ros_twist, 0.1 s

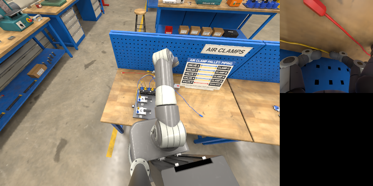R 749 -272 6, 36 9 -93, -7 100 7, 20, tips 0 -25 157, 30 124 157, 0 18 160, -30 124 157. Base. Camera 7 144 890, 51 -10 -85, -19 -98 0

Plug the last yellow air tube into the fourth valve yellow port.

twist: {linear: {x: 0.000, y: 0.000, z: 0.000}, angular: {x: 0.00, y: 0.00, z: 0.00}}
gripper: {position: 0.012}
thumb: {thumb_x: 0.000, thumb_y: 0.009, thumb_z: 0.003}
index: {index_x: 0.000, index_y: 0.000, index_z: 0.000}
middle: {middle_x: 0.000, middle_y: -0.015, middle_z: 0.000}
ring: {ring_x: 0.000, ring_y: 0.000, ring_z: 0.000}
cmd_vel: {linear: {x: 0.000, y: 0.000}, angular: {z: 0.00}}
